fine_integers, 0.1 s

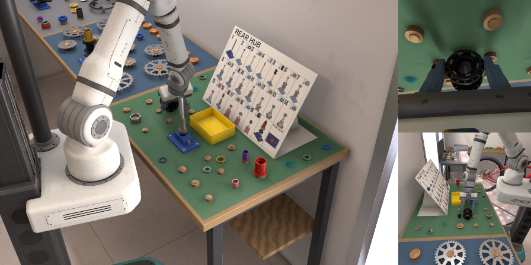R 357 367 33, -10 49 -87, -98 -20 0, 57. Camera 106 -1068 1023, 19 77 -61, 97 -26 -3
35741,36664,3259,-21350,17398,5693,5693

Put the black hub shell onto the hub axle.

35767,36711,5605,-21501,17442,5515,4554
